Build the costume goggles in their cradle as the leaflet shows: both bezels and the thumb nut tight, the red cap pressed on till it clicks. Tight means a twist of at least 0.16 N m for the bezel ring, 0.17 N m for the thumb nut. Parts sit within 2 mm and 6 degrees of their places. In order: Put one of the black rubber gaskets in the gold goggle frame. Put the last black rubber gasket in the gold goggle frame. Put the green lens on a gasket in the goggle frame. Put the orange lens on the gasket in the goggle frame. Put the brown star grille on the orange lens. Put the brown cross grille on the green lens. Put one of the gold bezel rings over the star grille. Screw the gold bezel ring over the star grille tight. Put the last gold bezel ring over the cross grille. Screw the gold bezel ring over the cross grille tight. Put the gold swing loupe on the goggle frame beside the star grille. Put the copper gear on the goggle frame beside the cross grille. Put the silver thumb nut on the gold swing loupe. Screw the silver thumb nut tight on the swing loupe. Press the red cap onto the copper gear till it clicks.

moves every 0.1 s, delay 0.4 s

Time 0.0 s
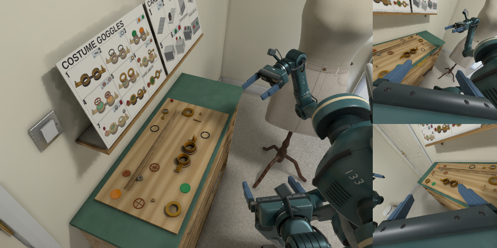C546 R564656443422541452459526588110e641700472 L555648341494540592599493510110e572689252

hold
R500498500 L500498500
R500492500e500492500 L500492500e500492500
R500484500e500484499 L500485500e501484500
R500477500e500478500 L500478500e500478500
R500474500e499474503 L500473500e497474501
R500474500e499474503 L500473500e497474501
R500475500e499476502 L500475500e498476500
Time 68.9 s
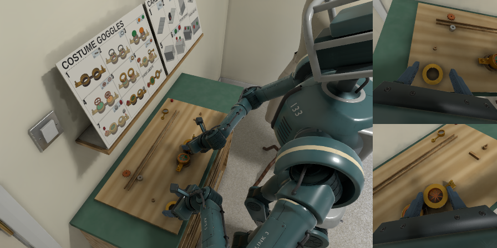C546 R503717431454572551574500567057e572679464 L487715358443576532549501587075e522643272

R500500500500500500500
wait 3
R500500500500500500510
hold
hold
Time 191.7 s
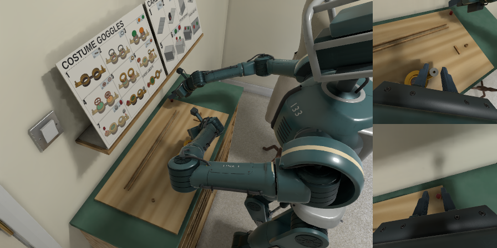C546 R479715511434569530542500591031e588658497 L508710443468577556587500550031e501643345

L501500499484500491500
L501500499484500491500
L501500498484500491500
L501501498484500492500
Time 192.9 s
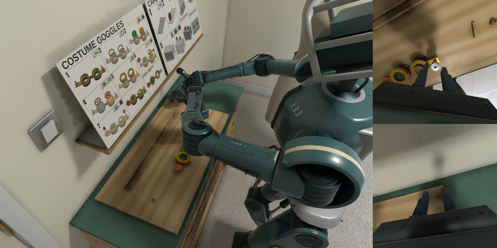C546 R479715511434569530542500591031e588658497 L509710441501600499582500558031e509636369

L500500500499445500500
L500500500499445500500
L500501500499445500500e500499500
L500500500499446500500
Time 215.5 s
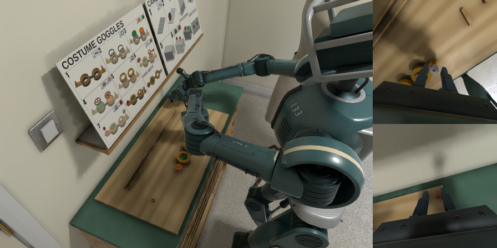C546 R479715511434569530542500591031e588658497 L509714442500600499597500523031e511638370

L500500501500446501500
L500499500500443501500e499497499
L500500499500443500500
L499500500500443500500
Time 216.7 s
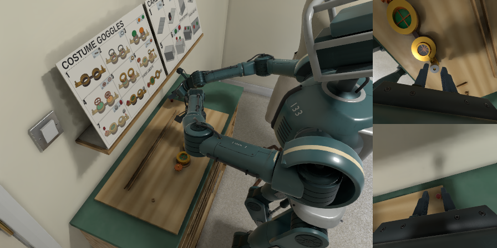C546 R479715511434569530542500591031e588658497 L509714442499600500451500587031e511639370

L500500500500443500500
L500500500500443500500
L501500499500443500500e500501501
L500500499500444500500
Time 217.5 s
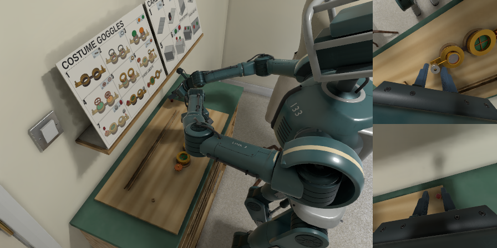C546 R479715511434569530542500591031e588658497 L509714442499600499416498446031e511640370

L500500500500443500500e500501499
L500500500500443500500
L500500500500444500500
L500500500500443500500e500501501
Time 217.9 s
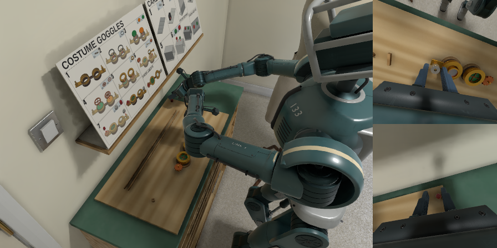C546 R479715511434569530542500591031e588658497 L509714442500600499482499402031e511640370

L500500500499443501500
L500500500500447500500
L501500500500467500500
L501499501501487499500
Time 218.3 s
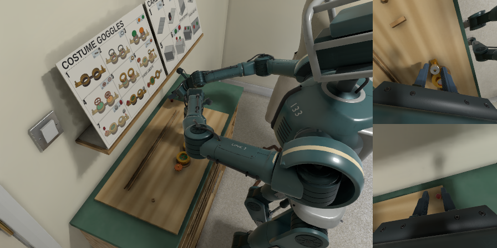C546 R479715511434569530542500591031e588658497 L509714442501600499559499419031e511641370

hold
hold
hold
L500500500500500500488
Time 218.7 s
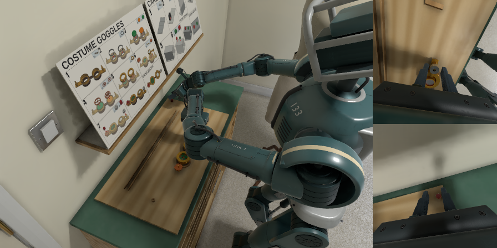C546 R479715511434569530542500591031e588658497 L509714442501600499594499466031e511642369

hold
hold
hold
L500501500500512500500e500497502
L500501500500534500500
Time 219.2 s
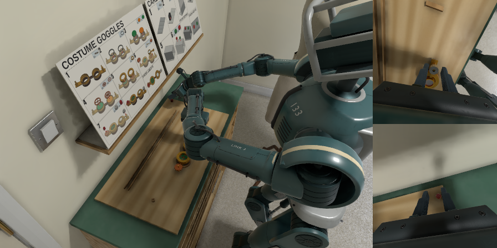C546 R479715511434569530542500591031e588658497 L509714442501600500595499468029e511642369

L500501500501550501500
L499501500501556500500e500499499
L499501500501557500500
L499501500501556500500
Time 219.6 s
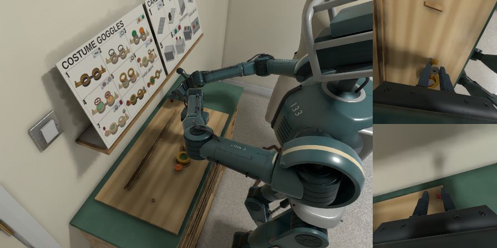C546 R479715511434569530542500591031e588658497 L509714442501600500593499463022e511641369

L500501501502557500500e499497500
L499501501502556500500
L499500502502557500500
L500500502502557500500
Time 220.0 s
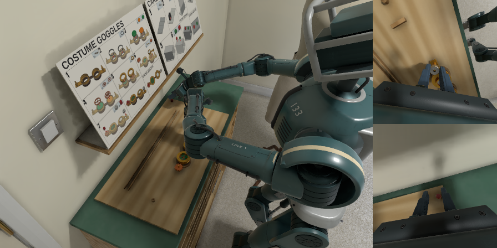C546 R479715511434569530542500591031e588658497 L509714442501600500551499414022e511641369

L501500502502557500500e500498501
L501500503502556500500
L501500503502556500500
L501500503502557500500e500497500
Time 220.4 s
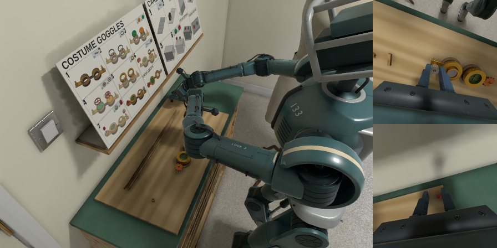C546 R479715511434569530542500591031e588658497 L509714442502600500463500407021e511640369

L502500503502557500500
L502500503502557500500
L503500503502557499500
L503500503502557499500e501500502
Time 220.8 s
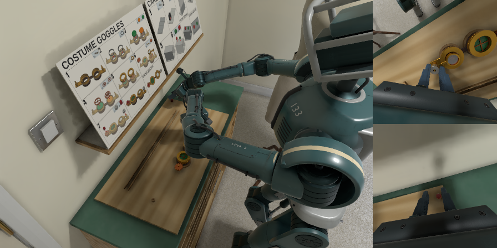C546 R479715511434569530542500591031e588658497 L509714441501600499407501464021e511640369

L503500503502557499500
L503500503502557500500
L503500503502556500500e500498501
L503500502502557499500
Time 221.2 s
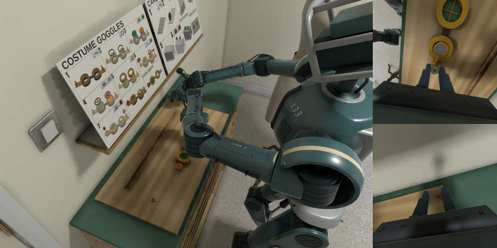C546 R479715511434569530542500591031e588658497 L509714441501600499410501543021e511640369

L503500502502557499500
L503500502502558499500e500499500
L502501502502557500500
L502501502502557500500
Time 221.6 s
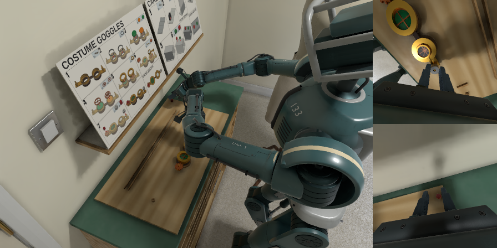C546 R479715511434569530542500591031e588658497 L509714442501600499469501595021e511639370

L502501501501557499500
L502501501501557499500e501499502
L502501501501545499500
L502501501501523500500
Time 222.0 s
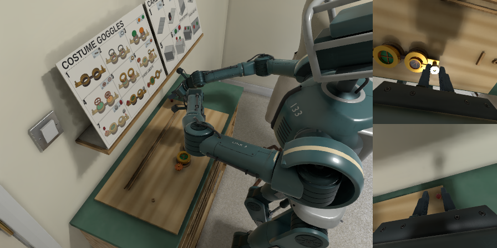C546 R479715511434569530542500591031e588658497 L509714442501600499549500587021e511639370

L501501501501506500500
hold
hold
L501500500500500499510
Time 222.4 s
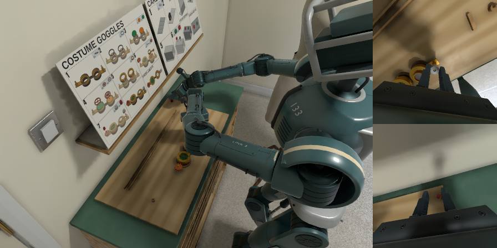C546 R479715511434569530542500591031e588658497 L509714442501600499595499530021e511639370

hold
hold
hold
L500500500500487500500
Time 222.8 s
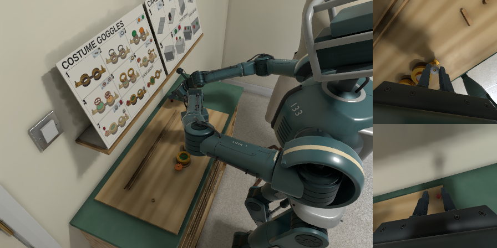C546 R479715511434569530542500591031e588658497 L509714442501600500597499524021e511639370

L500500500500466501500
L500500500499451501500e500499501
L500500500499446500500
L499500500500444500500
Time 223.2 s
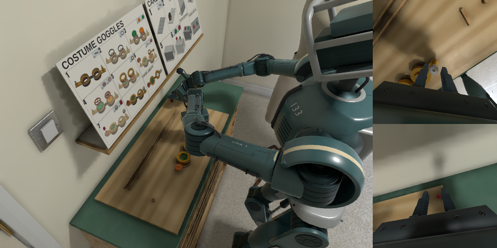C546 R479715511434569530542500591031e588658497 L509714442502600500597499524031e511639370

L500500500500444500500e499500499
L500500500499444500500
L500500500499444500500
L500500500499445500500e500500500
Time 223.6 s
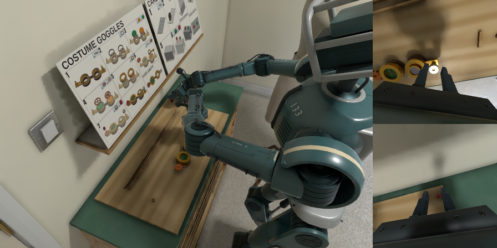C546 R479715511434569530542500591031e588658497 L509714442501600500566500575031e511639370

L500500500499445500500
L500500500499445500500
L500500500499445500500e501500502
L500500499499445500500
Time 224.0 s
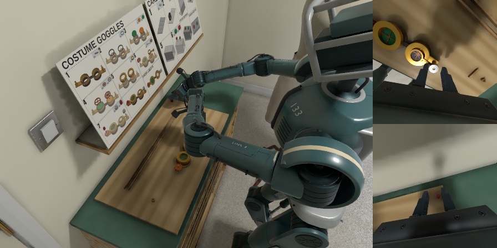C546 R479715511434569530542500591031e588658497 L509714442501600500491500600031e511640370

L500500500499444500500
L500501500499445500500e501500501
L500500500499444500500
L500499500499444501500
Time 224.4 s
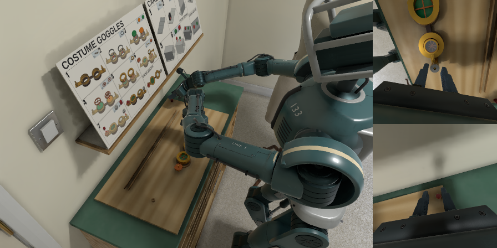C546 R479715511434569530542500591031e588658497 L509714442500600500423501564031e511640370

L500500500499445500500
L500500500499445500500e500500500
L500500500499444500500
L500500500500457501500
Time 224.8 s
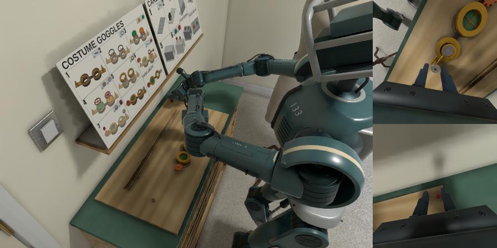C546 R479715511434569530542500591031e588658497 L509714442500600499401500489031e511640370

L500500500500478500500
L500500500
hold
hold
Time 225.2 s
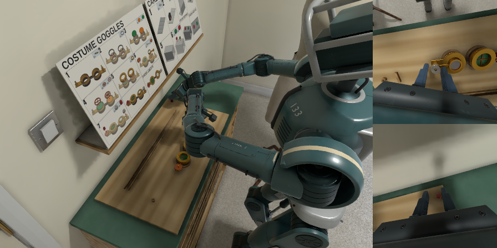C546 R479715511434569530542500591031e588658497 L509714442501600499431499427031e511640370

L500500500500500500486
hold
hold
hold
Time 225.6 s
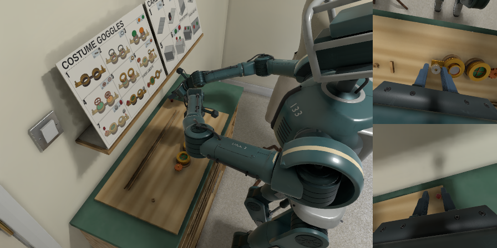C546 R479715511434569530542500591031e588658497 L509714442501600499455499411031e511641370

hold
L501500502501501500495
L501500502501512500500
L501500502501531500500e500496500
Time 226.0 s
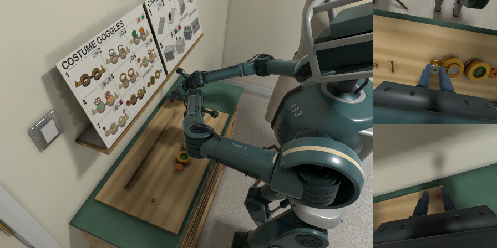C546 R479715511434569530542500591031e588658497 L509714442501600498456499410021e511641370

L501500502501546499500
L501500502501551499500
L501500502502551499500
L501500502502553499500e500499501
L502500502502553499500
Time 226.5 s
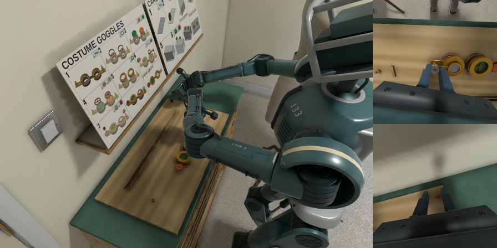C546 R479715511434569530542500591031e588658497 L509714442501600498439499421021e511640370

L502500502502552499500
L502500502502552499500e499498500
L502500503501552499500
L502500503501552499500
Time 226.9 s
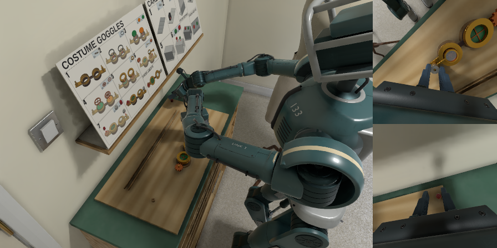C546 R479715511434569530542500591031e588658497 L509714441501600498402501482021e511640370

L502500502502552499500
L502500502502553499500e499498499
L502500502501552499500
L502500502501547499500
